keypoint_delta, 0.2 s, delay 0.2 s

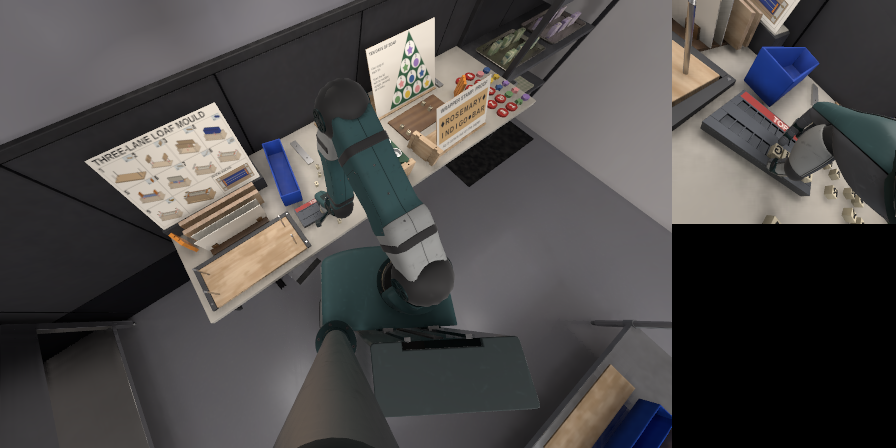R -55 855 414, -2 100 0, -49 -1 87, 15, tips 15 26 124, 16 67 125, 7 44 64. Base. Head -3 68. Camera 893, 0 93 37, 100 0 0

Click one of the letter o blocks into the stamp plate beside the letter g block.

R500485500502500496498500504t500498500i500501500m500499508
